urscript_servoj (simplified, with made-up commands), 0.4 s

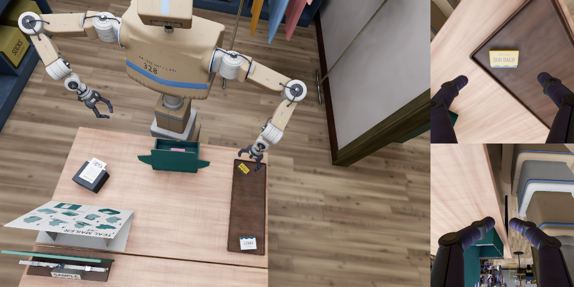R joints 83 76 -110 129 -47 2 -43, 242 -266 141, 0 50 -87, -100 0 0, 19, tips 0 -18 146, 0 17 147. L joints 96 88 -121 107 -59 -5 -13, 260 510 102, 9 -6 -99, 49 87 -1, 98, tips 0 58 146, 0 -57 147. Torso joints 639. Base. Camera 797 316 1303, -44 0 -90, -26 96 13
right: servoj([1.4545, 1.3296, -1.9250, 2.2578, -0.8202, 0.0319, -0.7549])
right: rq_move(216)
right: set_thumb([0.000, -0.018, 0.146])
right: set_index([0.000, 0.017, 0.147])
left: servoj([1.6738, 1.5403, -2.1145, 1.8717, -1.0368, -0.0931, -0.2184])
left: rq_move(57)
left: set_thumb([0.000, 0.058, 0.146])
left: set_index([0.000, -0.057, 0.147])
set_torso([0.639])
set_base([0.000, 0.000, 0.0000])

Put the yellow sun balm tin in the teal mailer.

right: set_thumb([0.000, -0.018, 0.145])
right: set_index([0.000, 0.018, 0.147])
left: servoj([1.6685, 1.5472, -2.1136, 1.8592, -1.0324, -0.0945, -0.2448])
left: set_thumb([0.000, 0.057, 0.146])
set_base([0.000, 0.000, 0.0006])
